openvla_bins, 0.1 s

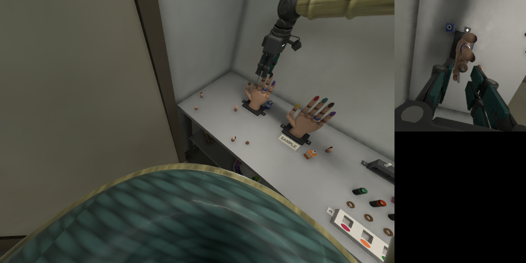R 308 -280 651, 0 56 83, -74 56 -38, 32. Camera 1367, 0 -56 -83

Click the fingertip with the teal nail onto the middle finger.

126 123 118 128 127 127 73
